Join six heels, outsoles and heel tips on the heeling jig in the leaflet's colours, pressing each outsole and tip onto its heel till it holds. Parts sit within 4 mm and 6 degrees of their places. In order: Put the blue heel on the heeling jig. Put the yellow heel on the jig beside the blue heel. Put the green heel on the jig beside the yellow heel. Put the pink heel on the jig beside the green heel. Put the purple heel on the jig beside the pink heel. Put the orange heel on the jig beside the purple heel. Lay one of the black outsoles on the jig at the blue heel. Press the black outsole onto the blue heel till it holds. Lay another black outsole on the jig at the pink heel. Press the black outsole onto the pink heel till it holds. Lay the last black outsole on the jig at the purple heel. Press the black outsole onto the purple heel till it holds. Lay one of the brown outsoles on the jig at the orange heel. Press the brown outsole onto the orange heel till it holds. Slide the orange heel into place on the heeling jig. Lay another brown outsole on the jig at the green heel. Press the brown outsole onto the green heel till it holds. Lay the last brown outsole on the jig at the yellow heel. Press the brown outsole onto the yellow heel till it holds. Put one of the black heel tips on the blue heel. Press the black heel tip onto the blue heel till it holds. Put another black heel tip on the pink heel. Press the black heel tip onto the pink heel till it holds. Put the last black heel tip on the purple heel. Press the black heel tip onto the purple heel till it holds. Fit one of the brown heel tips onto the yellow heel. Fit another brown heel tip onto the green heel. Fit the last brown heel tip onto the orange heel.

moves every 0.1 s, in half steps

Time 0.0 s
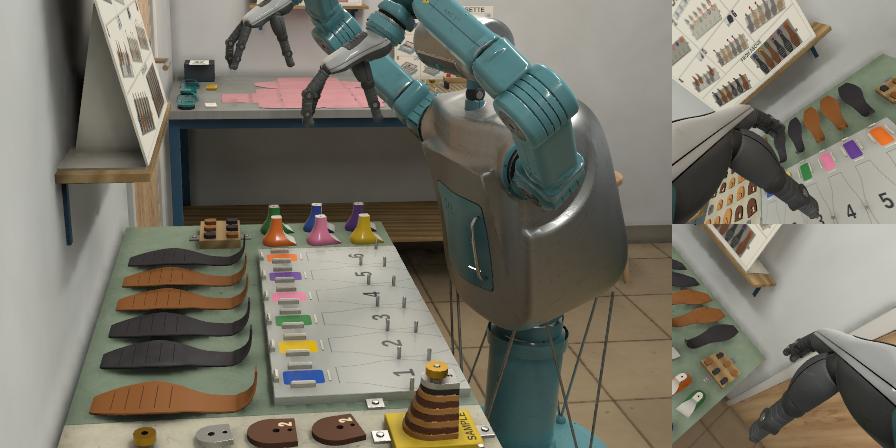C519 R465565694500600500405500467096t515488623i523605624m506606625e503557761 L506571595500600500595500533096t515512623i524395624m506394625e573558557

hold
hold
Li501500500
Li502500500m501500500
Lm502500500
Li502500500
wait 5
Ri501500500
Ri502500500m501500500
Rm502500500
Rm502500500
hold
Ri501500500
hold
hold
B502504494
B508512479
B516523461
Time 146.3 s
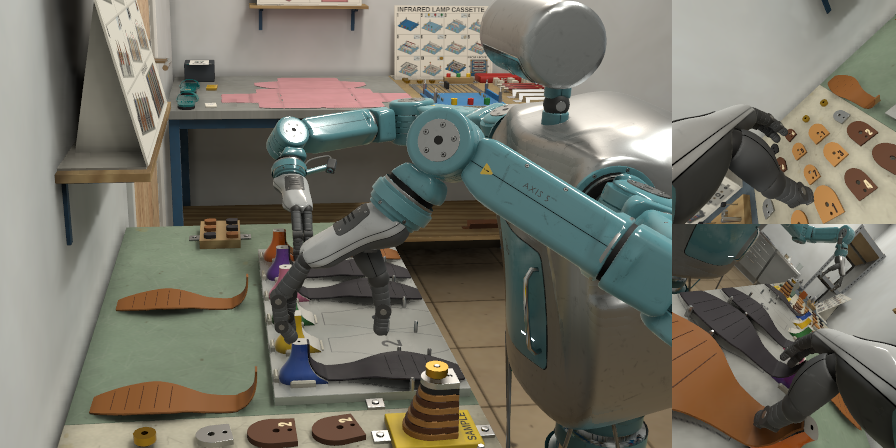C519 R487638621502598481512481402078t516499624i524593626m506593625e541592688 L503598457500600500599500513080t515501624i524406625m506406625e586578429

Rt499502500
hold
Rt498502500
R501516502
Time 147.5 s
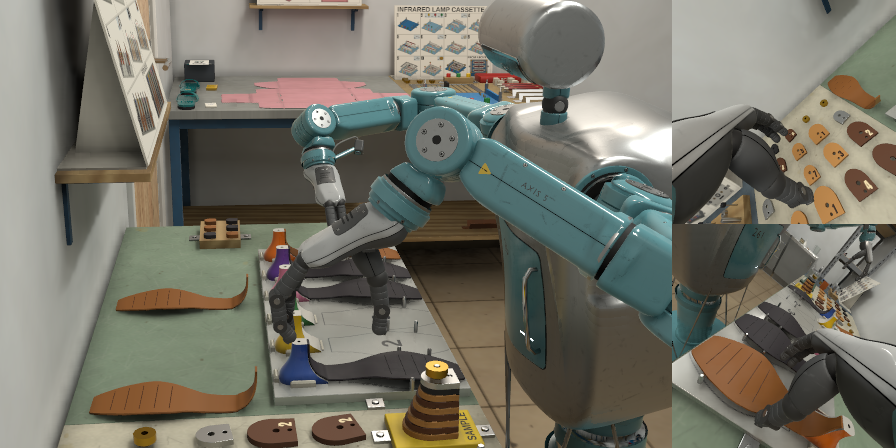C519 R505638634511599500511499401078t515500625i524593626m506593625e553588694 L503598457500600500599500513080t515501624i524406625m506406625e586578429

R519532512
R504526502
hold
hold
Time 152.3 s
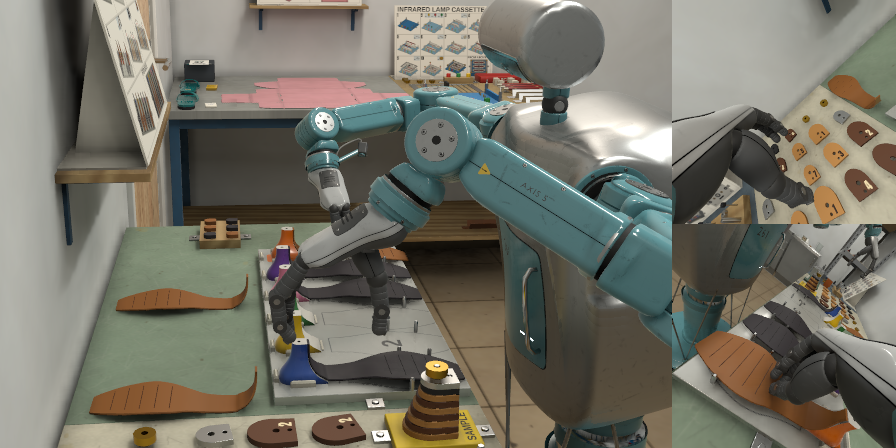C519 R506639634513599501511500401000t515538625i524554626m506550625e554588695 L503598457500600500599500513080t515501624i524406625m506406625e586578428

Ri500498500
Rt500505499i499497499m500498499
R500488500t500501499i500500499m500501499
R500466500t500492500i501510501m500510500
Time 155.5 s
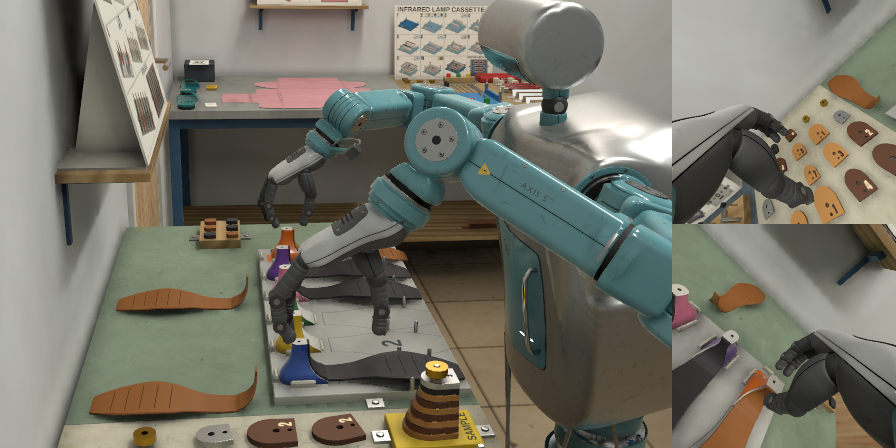C519 R482628632499600500401499486036t515521624i524572625m507573625e551586694 L503598457500600500599500513080t515501624i524406625m506406625e586578428

R502526499
R502518499
R502510499
hold
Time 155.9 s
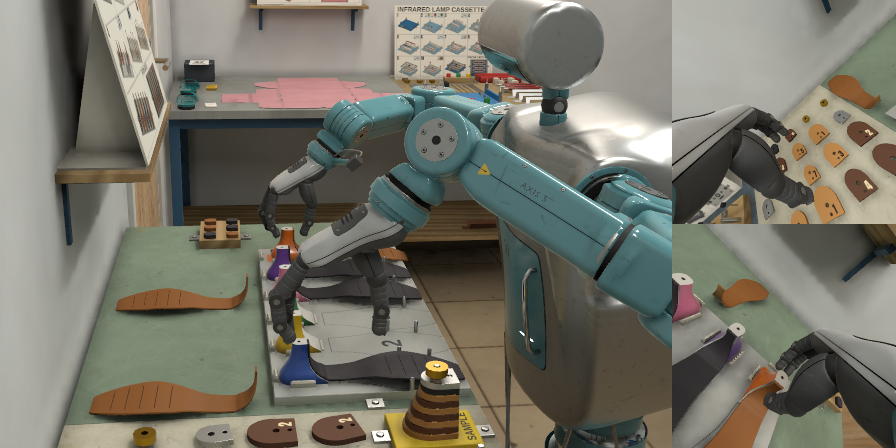C519 R482632632498600500401498486036t515521624i524572625m507573625e552587694 L503598457500600500599500513080t515501624i524406625m506406625e586578428

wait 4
R497498499
hold
hold
hold
Rt500506500i500496500m500496500
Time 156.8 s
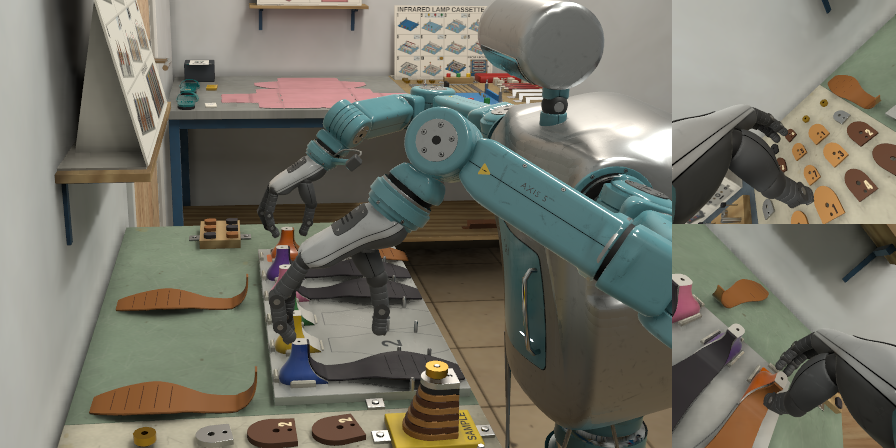C519 R482632632498600500401498486036t515521624i524572625m507573625e552587694 L503598457500600500599500513080t515501624i524406625m506406625e586578429

hold
Ri500496500m500496500
Rt500505500i500496500m500495500
Rt500504500i500496500
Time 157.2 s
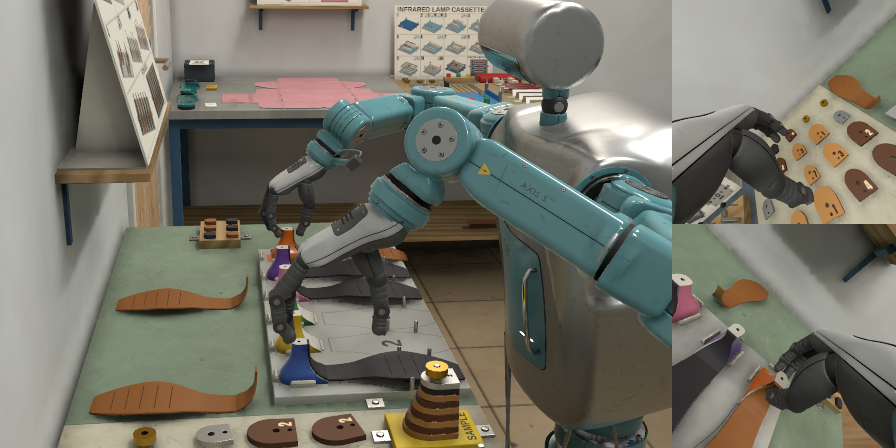C519 R482632632498600500401498486024t515528624i524567625m507567625e552587694 L503598457500600500599500513080t515501624i524406625m506406625e586578429

Rt500504500i500496500m500496500
Rt500504500i500496500m500495500
Rt500499500i500498500m499500500
Rt500504498m500499499
Rt501511497i499496499m500496498
Rt501518494i499493497m500493497
Rt501518495i499492497m500492497
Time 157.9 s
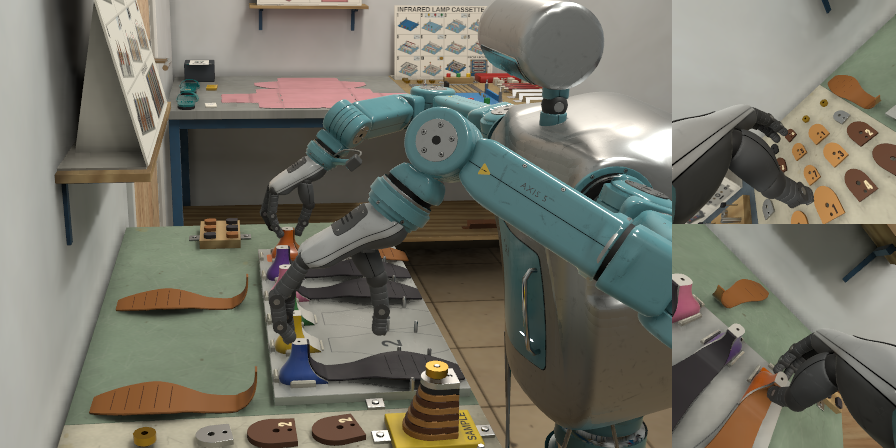C519 R482632632498600500401498486017t515532624i524563625m506565625e552587694 L503598457500600500599500513080t515501624i524406625m506406625e586578429

Rm499491497
Ri499492498
hold
Rm500491497
hold
hold
hold
hold
Rt502516495
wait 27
Ri498492497m500491496
hold
R500498500
R500494500
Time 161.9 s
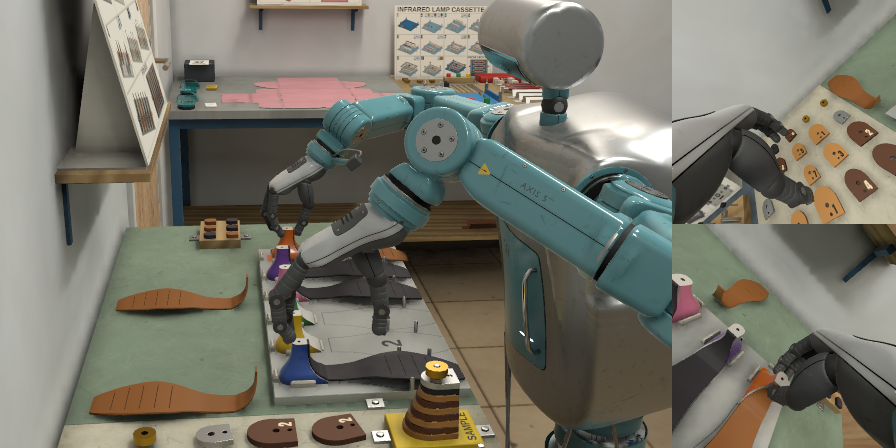C519 R482632632499600500401499486016t515532624i524563625m506564625e552587694 L503598457500600500599500513080t515501624i524406625m506406625e586578429

R497492499
R493492500
R487494498499502498500i499493498
R483496498501502497500
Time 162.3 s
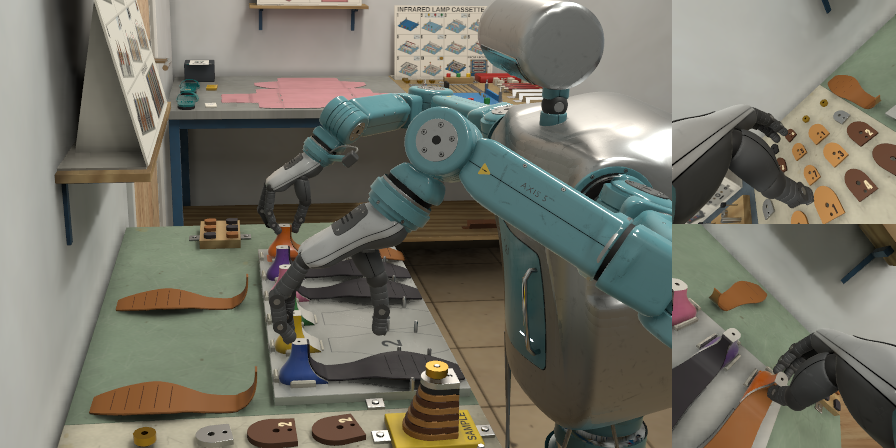C519 R480630631499600499401499487017t515532624i524562625m506564625e550587693 L503598457500600500599500513080t515501624i524406625m506406625e586578429

R485502497501502497500
R492510498
R496514500
R497512499
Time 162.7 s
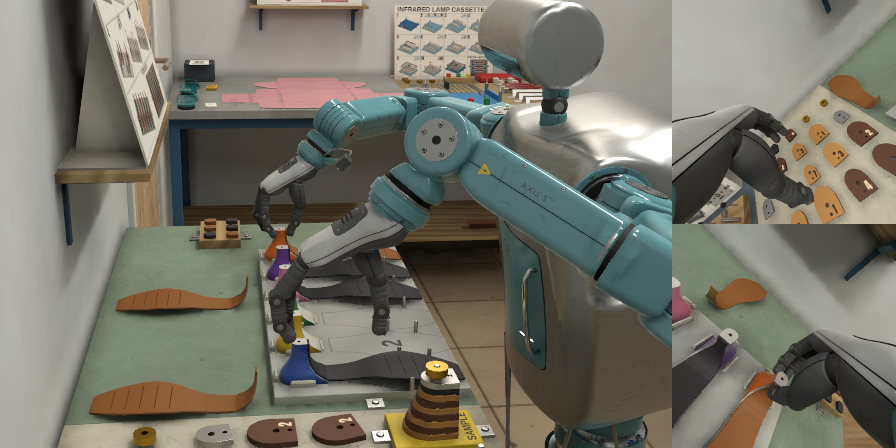C519 R478632631500600500401500487017t515532624i524563625m506564625e548588692 L503598457500600500599500513080t515501624i524406625m506406625e586578429

R497506499
hold
R500502500
hold
hold
Ri498492498
hold
hold
hold
hold
hold
hold
hold
hold
hold
Rt503516495
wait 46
Rt504516495
hold
hold
hold
Rt503516495
hold
Rm500492497
hold
hold
hold
hold
hold
hold
hold
hold
hold
hold
hold
hold
hold
hold
hold
hold
hold
hold
hold
hold
hold
hold
hold
hold
hold
hold
Ri499492497
hold
hold
hold
hold
hold
hold
Rt504516495
hold
hold
hold
hold
hold
hold
hold
hold
hold
R500502500
hold
hold
hold
hold
hold
hold
hold
hold
hold
hold
hold
hold
hold
hold
hold
Rm499491497
hold
hold
hold
hold
hold
hold
Rt503516495
hold
hold
hold
hold
hold
hold
hold
hold
hold
hold
hold
hold
hold
hold
hold
hold
hold
hold
hold
hold
Ri498492497m500491496
hold
hold
hold
Ri498492498
hold
hold
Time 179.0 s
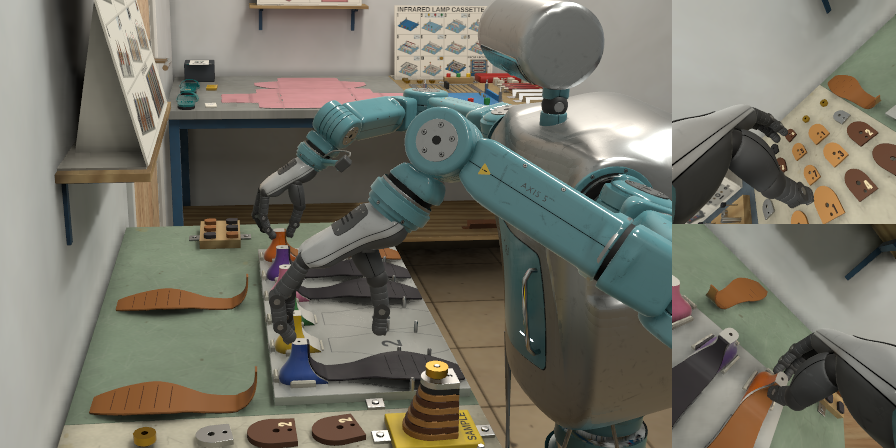C519 R478633631500600500401500487019t515530624i523563625m506565625e548588692 L503598457500600500599500513080t515501624i524406625m506406625e586578429

hold
hold
hold
hold
hold
hold
Rt503516495
hold
hold
hold
hold
hold
hold
hold
hold
hold
hold
hold
hold
hold
hold
hold
hold
hold
hold
hold
hold
hold
hold
hold
hold
hold
Rt502516495
hold
hold
Rt503516495
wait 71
Rt502516495
hold
hold
hold
hold
hold
hold
hold
hold
Rt503516495
hold
hold
hold
hold
hold
hold
hold
hold
hold
hold
hold
hold
hold
hold
hold
hold
hold
hold
hold
hold
hold
hold
hold
hold
hold
Rt501508498i500496499m500496499
Rt499500500i500499500m500499500
Rt500499500i500501500m500501500
Rt500498500i499502500m500502500
Rt500498500i499503500m500502500
Rt500498500i500503500m500503500
Rt501491500i500509500m500508500
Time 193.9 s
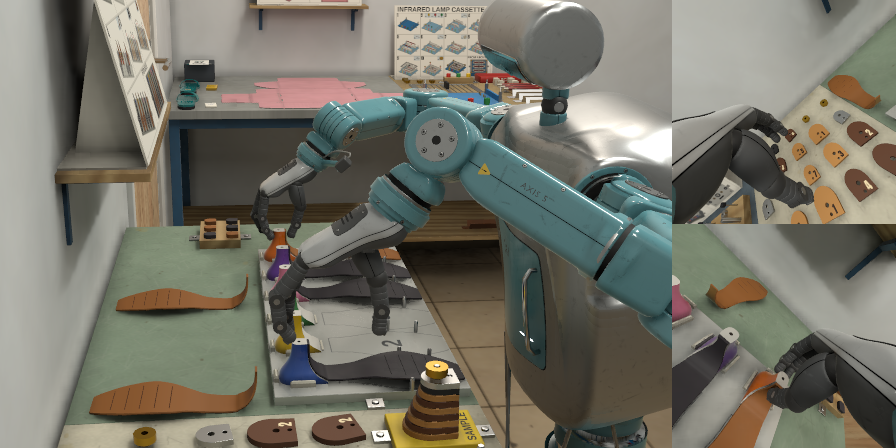C519 R478633631500600500401500487024t514528624i523567625m506568625e548588692 L503598457500600500599500513080t515501624i524406625m506406625e586578429

Rt501486500i501514500m500513500
Rt500482500i501517500m500517500
Rt500481500i501518500m500518500
Rt500483500i500516500m500516500
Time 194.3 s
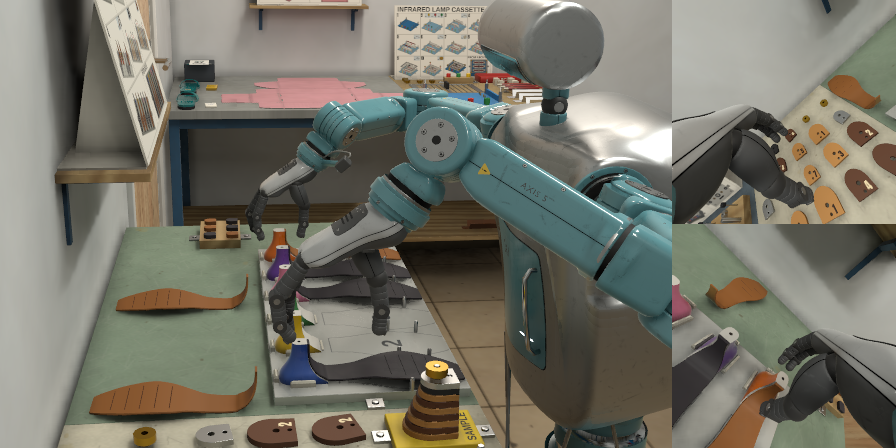C519 R478633631500600500401500487064t515508625i524587626m506588625e548588692 L503598457500600500599500513080t515501624i524406625m506406625e586578429

Rm500510500
Rm500504500
hold
R488496488500512500500
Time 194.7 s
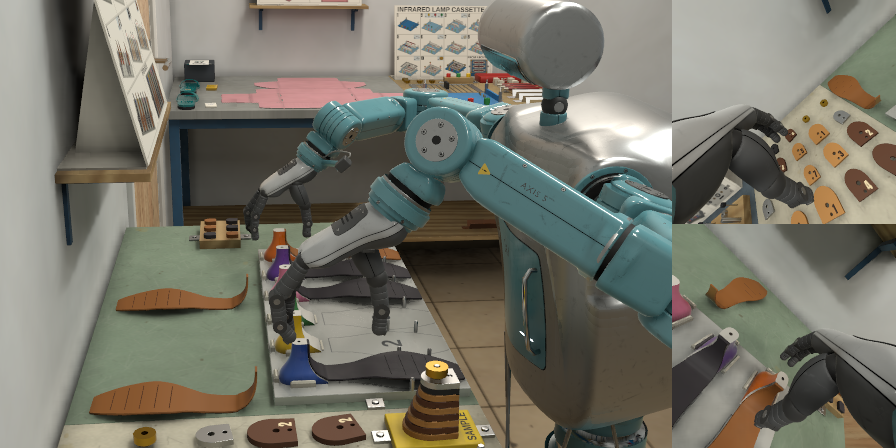C519 R478633631500600500401500488080t515499624i524594625m506594625e548588692 L503598457500600500599500513080t515501624i524406625m506406625e586578429

R472488468497534499500
R451482443494558501500
R435480424492576502500e374508407
R428484412493586504500e368504376
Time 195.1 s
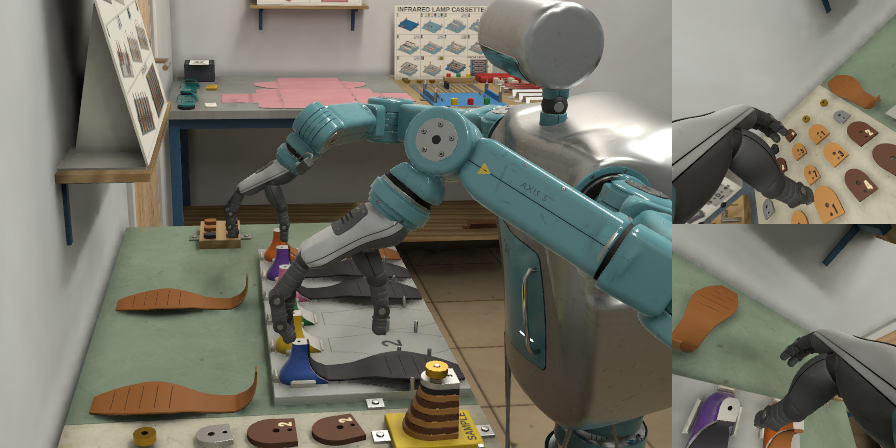C519 R467629618499600495406500533080t515499624i524594625m506594625e529590680 L503598457500600500599500513080t515501624i524406625m506406625e586578429

R426490409494590506500e377506352
R429502405494590506500e398496340
R431512401496590505500e419472329
R439512411498580508500e444458336
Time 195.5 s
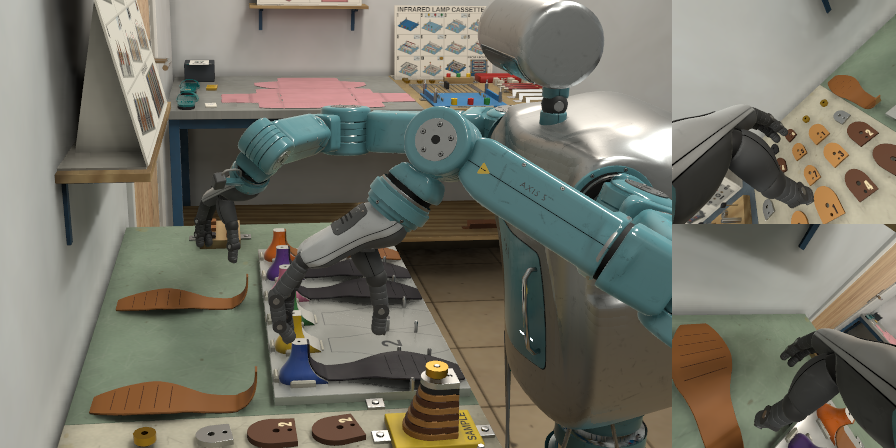C519 R451630598492600494445501584080t515499624i524594625m506594625e507588647 L503598457500600500599500513080t515501624i524406625m506406625e586578429

R450512425501566509500e470464353
R455514438500556507500e487482362
R460516447499546505500
R471526459499534505500
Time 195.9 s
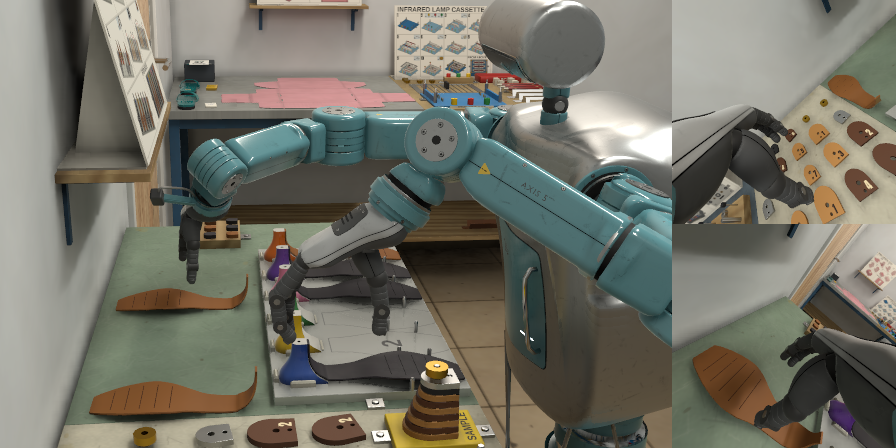C519 R442633585487599498481499598080t515499624i524594625m506594625e504584617 L503598457500600500599500513080t515501624i524406625m506406625e586578429

R483530475499520503500
R492520491499510503500
hold
hold
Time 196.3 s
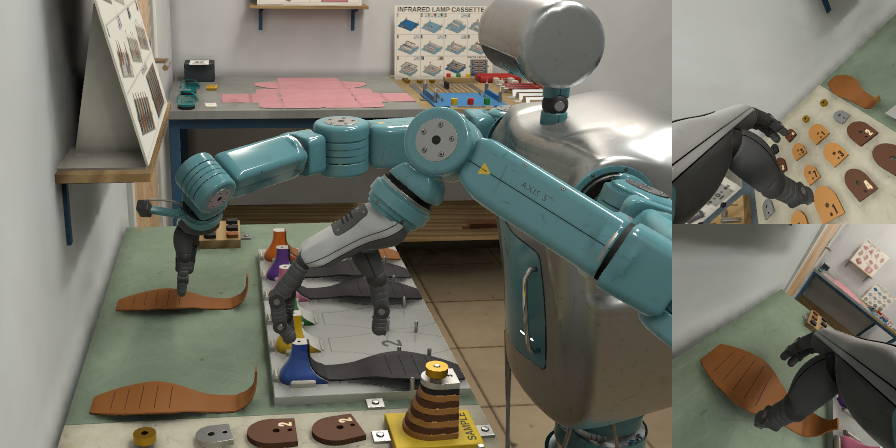C519 R441636583485599499488499599080t515499624i524594625m506594625e505587607 L503598457500600500599500513080t515501624i524406625m506406625e586578429

R500500500500498500500
R500504500
R498516501
R497528499
